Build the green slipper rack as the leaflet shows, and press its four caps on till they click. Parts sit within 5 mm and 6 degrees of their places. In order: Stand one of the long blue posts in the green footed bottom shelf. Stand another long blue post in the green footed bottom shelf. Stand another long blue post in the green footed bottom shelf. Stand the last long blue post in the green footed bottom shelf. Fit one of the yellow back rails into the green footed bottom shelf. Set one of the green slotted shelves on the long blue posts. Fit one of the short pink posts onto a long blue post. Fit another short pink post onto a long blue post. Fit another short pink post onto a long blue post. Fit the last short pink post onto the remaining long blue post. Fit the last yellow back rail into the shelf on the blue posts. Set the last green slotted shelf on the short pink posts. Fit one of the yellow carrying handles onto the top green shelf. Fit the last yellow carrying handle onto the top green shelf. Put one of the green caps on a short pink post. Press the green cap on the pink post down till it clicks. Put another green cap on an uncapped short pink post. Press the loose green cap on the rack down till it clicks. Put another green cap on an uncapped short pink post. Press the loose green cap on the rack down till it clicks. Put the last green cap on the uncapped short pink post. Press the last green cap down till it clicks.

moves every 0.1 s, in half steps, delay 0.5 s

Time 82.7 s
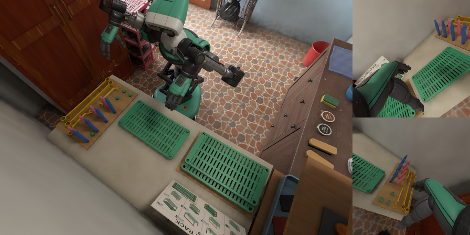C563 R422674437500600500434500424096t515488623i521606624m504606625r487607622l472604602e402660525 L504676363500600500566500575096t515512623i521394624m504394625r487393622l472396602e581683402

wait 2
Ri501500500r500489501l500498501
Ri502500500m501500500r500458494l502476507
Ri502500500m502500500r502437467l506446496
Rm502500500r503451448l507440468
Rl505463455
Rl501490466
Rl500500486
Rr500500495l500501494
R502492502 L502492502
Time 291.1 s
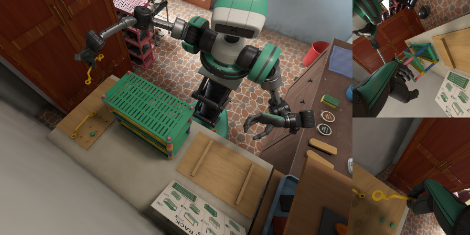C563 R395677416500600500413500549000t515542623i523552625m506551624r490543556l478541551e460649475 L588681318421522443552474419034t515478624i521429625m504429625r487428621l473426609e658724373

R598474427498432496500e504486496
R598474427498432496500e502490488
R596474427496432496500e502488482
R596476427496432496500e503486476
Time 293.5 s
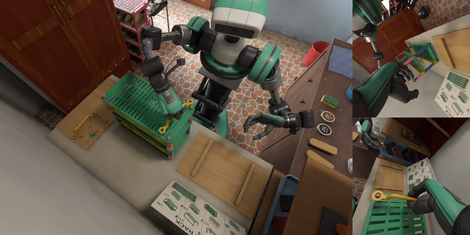C563 R507661332506600508555503416000t515542623i523552625m506551624r490543556l478541551e477643424 L588681318421522443552474419034t515478624i521429625m504429625r487428621l473426609e658724373

hold
hold
R498504502502502502500
R496512502504502504500e502494500
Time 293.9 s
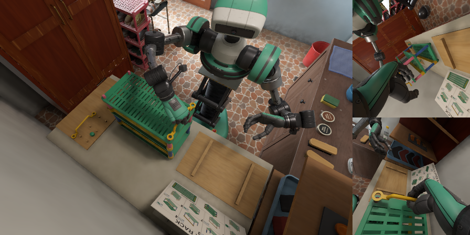C563 R510664329506600508562502422000t515542623i523552625m506551624r490543556l478541551e479646420 L588681318421522443552474418034t515478624i521429625m504429625r487428621l473426609e658724373

R498518502504502504500e500496500
R500518500502502502500e498498500
R500520500502502502500e496504504
R498520502e494508502
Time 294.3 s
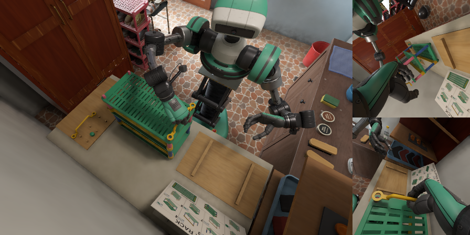C563 R510664329506600508562502422000t515542623i523552625m506551624r490543556l478541551e479646420 L588681318421522443552474418034t515478624i521429625m504429625r487428621l473426609e658724373

R498520502
R500512500
R500512500
hold
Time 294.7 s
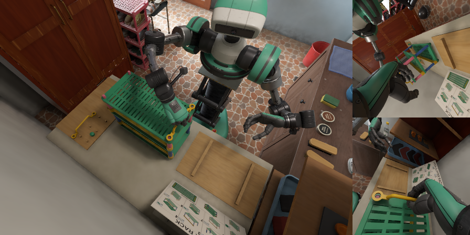C563 R510668329504599510561506421000t515542623i523552625m506551624r490543556l478541551e479645420 L588681318421522443552474419034t515478624i521429625m504429625r487428621l473426609e658724373

R500500500
hold
hold
Rt500501500i500501500m500502500r500498503l501498502
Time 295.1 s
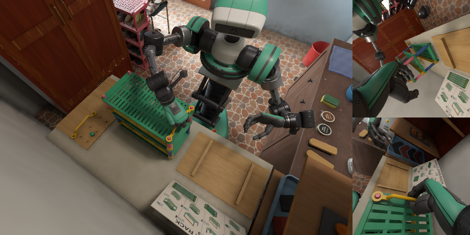C563 R510671330503599511561507421000t515542623i523552625m506551624r490543556l478541551e478647421 L588681318421522443552474418034t515478624i521429625m504429625r487428621l473426609e658723373

Rt500497501i500502501m500504501l500498505
Rt500491501i501508501m500509501r500498506l500499504
Rt500485501i501513500m500513501l500500503
Rt500488501m500511500
Rt500494500i500507500r500500502l501500502
Rr500500502
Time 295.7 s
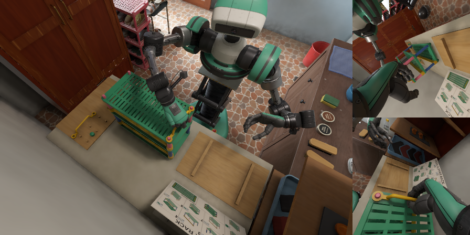C563 R510672330503599511561506421000t515542623i523552625m506551624r490543557l478541551e478647421 L588681318421522443552474418034t515478624i521429625m504429625r487428621l473426609e658723373

Rr500500502l500500502
R500494500r500500502l500500502
R500486500r500500502
R500468502
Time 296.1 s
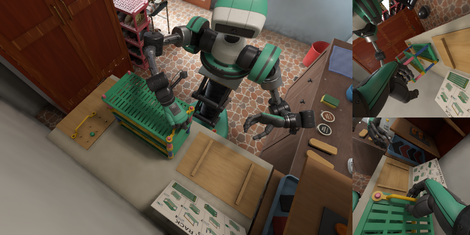C563 R510672330503599511561506421020t515529624i524564625m506564625r490541562l478540556e478647421 L588681318421522443552474418034t515478624i521429625m504429625r487428621l473426609e658723373

R500450502
R500432502
R502420500
R502428500
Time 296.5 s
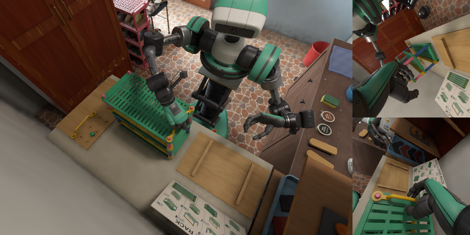C563 R510671329503599511561507421023t515528624i524566625m506566625r490541565l478539559e478647421 L588681318421522443552474418034t515478624i521429625m504429625r487428621l473426609e658723373

R502454500
hold
R498504500e498498508
R498512500
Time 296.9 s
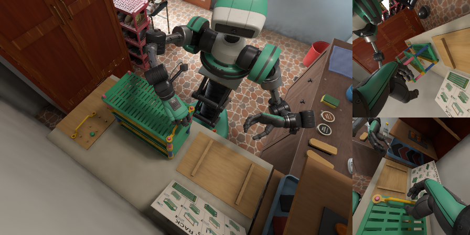C563 R510661330503599511561506421023t515528624i524566625m506566625r490541566l478539559e481643419 L588681318421522443552474419034t515478624i521429625m504429625r487428621l473426609e658723373

hold
hold
hold
B501497501
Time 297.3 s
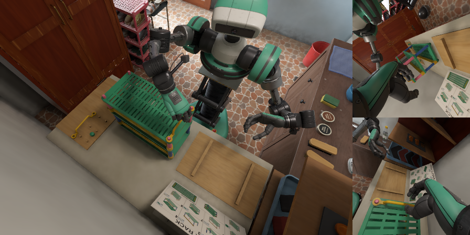C563 R510653329503599511561506421023t515528624i524566625m506566625r490541566l478539559e486639417 L588681318421522443552474419034t515478624i521429625m504429625r487428621l473426609e658723373

R500500502 B505489505
B510476512
B516462518
B520451523
B524444526
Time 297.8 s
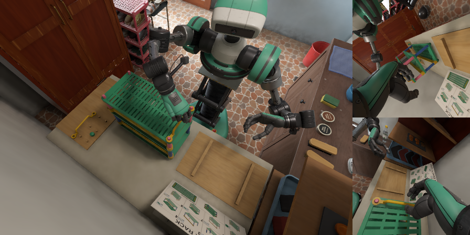C563 R510654329503599511561507421023t515528624i524566625m506566625r490541566l478539559e486639418 L588681318421522443552474419034t515478624i521429625m504429625r487428621l473426609e658724373

B526440529
B526439529
B525441528
B523446526
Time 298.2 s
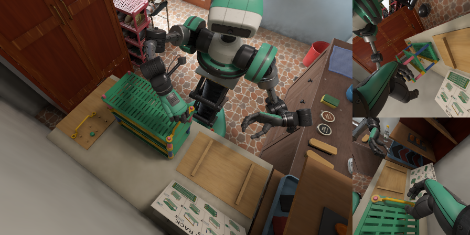C563 R506654329502599511563507423023t515528624i524566625m506566625r490541566l478539559e478639417 L584681320422521441554474420034t515478624i521429625m504429625r487428621l473426609e651724377

B520454522
B515465517
B509478510
B503490505
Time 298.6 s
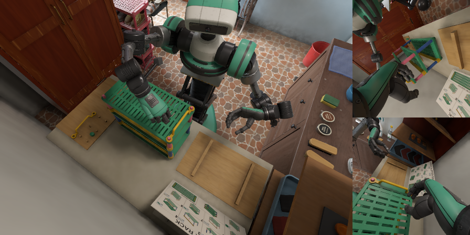C563 R488654328502599511569506428023t515528624i524566625m506566625r490541566l478539559e455639413 L567681325427522435560474424034t515478624i521429625m504429625r487428621l473426609e631724386

hold
hold
hold
hold
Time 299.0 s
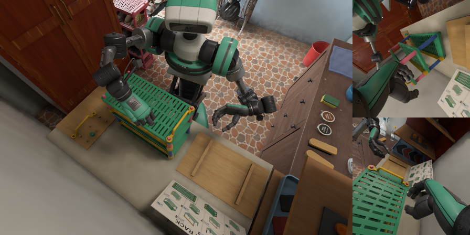C563 R474655326502599511573506432023t515528624i524566625m506566625r490541566l478539559e437639408 L553680327432522430564473428034t515478624i521429625m504429625r487428621l473426609e614724393

hold
R492502504500504500500
R488502508500510500500
R472508511500520502500
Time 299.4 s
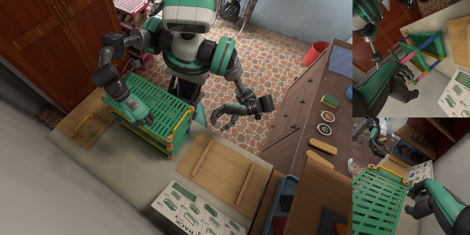C563 R475654326501599511574507433023t515528624i524566625m506566625r490541566l478539559e435639408 L553681328432522430565474429034t515478624i521429625m504429625r487428621l473426609e612724394

R454512515500528502500
R431518520500540502500
R415522526500550502500
R405526531500558502500e432500570
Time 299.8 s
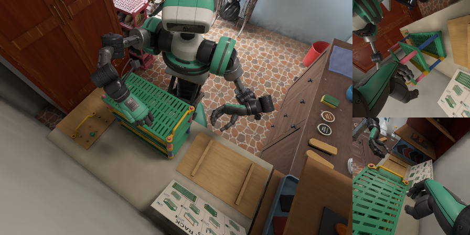C563 R473655325501599511573507432023t515528624i524566625m506566625r490541566l478539559e434639408 L553681328432522430565474429034t515478624i521429625m504429625r487428621l473426609e612724394

R399528533500562504500e440496576
R395528535500564504500e448498575
R395528535502564504500e458502567
R395528533502564502500e464506563
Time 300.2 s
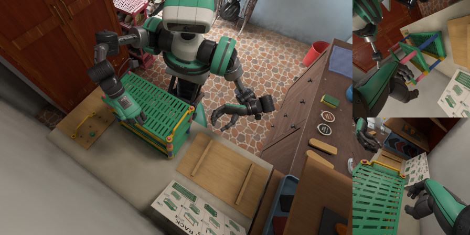C563 R465657328502599511559507420023t515528624i524566625m506566625r490541566l478539559e425640415 L553681328432522430565474429034t515478624i521429625m504429625r487428621l473426609e612724394

R395530533502564504500e470508557
R397536531502566504500e477506551
R403544531502566504500
R411556528500566504500
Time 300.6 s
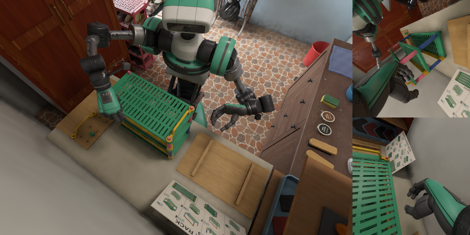C563 R445663335504600509521508403023t515528624i524566625m506566625r490541566l478539559e412640429 L553681328432522430565474429034t515478624i521429625m504429625r487428621l473426609e612724394

R417566526500564504500
R421576526502564504500
R423580524502564504500
R425582524502566504500e494516504
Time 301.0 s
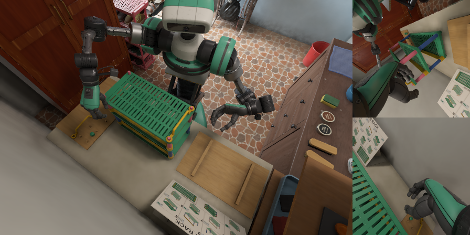C563 R424669341506600507476508403023t515528624i524566625m506566625r490541566l478539559e406642441 L553681328432522430565474429034t515478624i521429625m504429625r487428621l473426609e612724394

R425584524502566504500e496516496
R425582524500566504500e498516488
R425582524500564504500e498522482
R425582524502564504500e503520472
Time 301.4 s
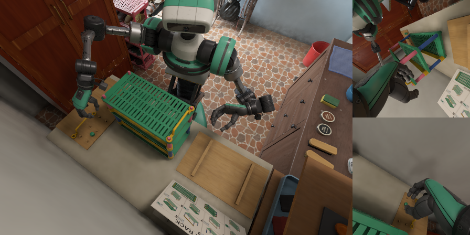C563 R407682347506600504436507423023t515528624i524566625m506566625r490541566l478539559e403645447 L553681328432522430565474429034t515478624i521429625m504429625r487428621l473426609e612724394

R425582524502566504500
R425582524500566504500
R425580524500564504500
R429576522500560504500
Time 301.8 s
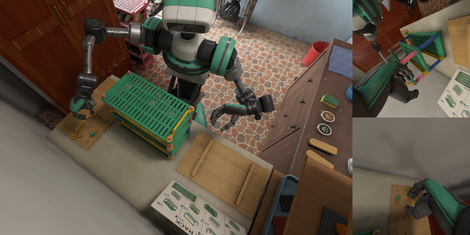C563 R392698351505600502409506460023t515528624i524566625m506566625r490541566l478539559e402649446 L553681328432522430565474429034t515478624i521429625m504429625r487428621l473426609e612723394

R437570520500556504500
R450560517500546504500
R462550513500534502500
R480538507500518502500e511518476
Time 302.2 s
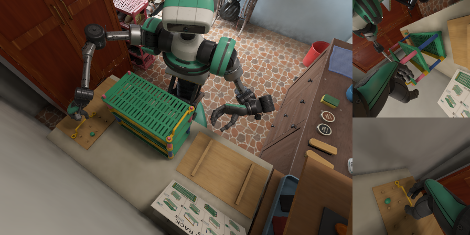C563 R377715356503600501400503504023t515528624i524566625m506566625r490541566l478539559e402654440 L553681328432522430565474429034t515478624i521429625m504429625r487428621l473426609e612724394

R492530504e506510484
R498516500
R500508502500500500500
hold
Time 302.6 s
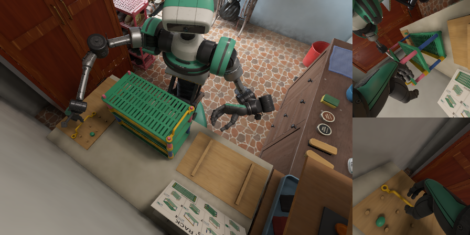C563 R364729360501600500409501541023t515528624i524566625m506566625r490541566l478539559e404662432 L553681328432522430565474429034t515478624i521429625m504429625r487428621l473426609e612724394

R500498500
hold
R500502502
R500512504500502500500
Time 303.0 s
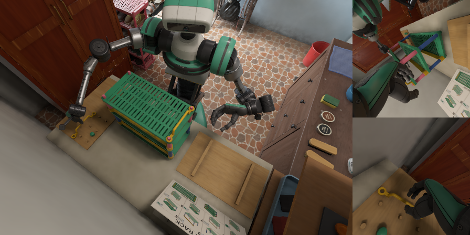C563 R361736361500600500413500549023t515528624i524566625m506566625r490541566l478539559e406665429 L553681328432522430565474429034t515478624i521429625m504429625r487428621l473426609e612723394

R498524508i500499500
R498538508500502500500
R500540508500502500500t500502500m500499500
R502532504t500506499i499497499m500497499r500500498l501500499
R502518500t500501500i500499500m500499500r500499500l501500500
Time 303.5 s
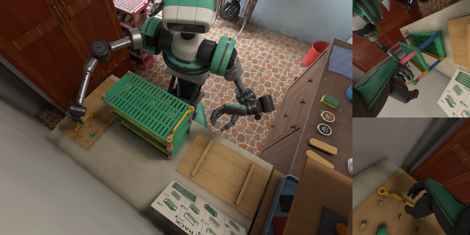C563 R361736361500600500413500549023t515528624i524566625m506566625r490541566l478539559e406665429 L553681328432522430565474429034t515478624i521429625m504429625r487428621l473426609e612723394

R500508500t500498500i500501500r500500501
Rt500497501r500500501
Rl500500501
Rt500504500i500496500m500496500
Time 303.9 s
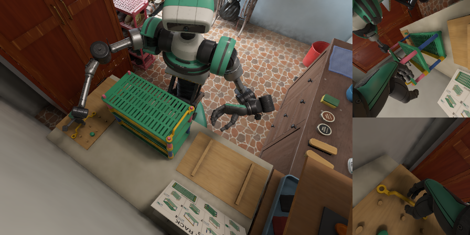C563 R361743363500600500413500550022t515529624i524565625m506566625r490541566l478539559e406668428 L553681328432522430565474429034t515478624i521429625m504429625r487428621l473426609e612723394

Rt500505500
Rt500505500i500496500m500496500
Rt500504500i500496500m500496500
Rt500504500i500496500m500496500
Rt500504500i500496500m500496500
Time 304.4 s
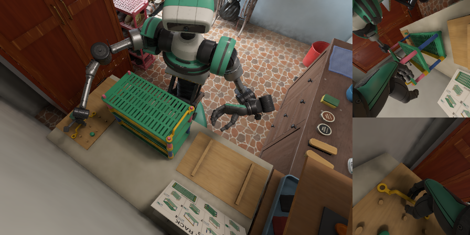C563 R361745363500600500413500550022t515528624i524566625m506565625r490540566l479539559e406669428 L553681328432522430565474429034t515478624i521429625m504429625r487428621l473426609e612723394

Rt500504500i500495500m500496500
Rt500504500i500495500m500496500
Rt500504500i500495500m500495500
Rt500505500i500495500m500496500
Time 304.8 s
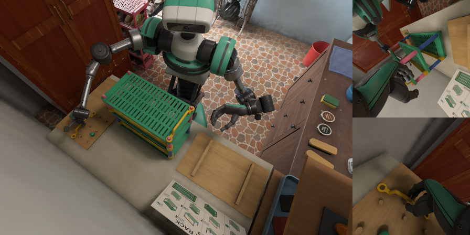C563 R361745363500600500413500550011t515534624i524560625m506560625r490540566l479539560e406669428 L553681328432522430565474429034t515478624i521429625m504429625r487428621l473426609e612723394

Rt500504498i499498499m500500499l500500499
Rt501508496i498497497m500499498r500500497l500500497
R500492500t501508496m500498498
R500480500t501507498i499496499m500497499r500500497l501500497
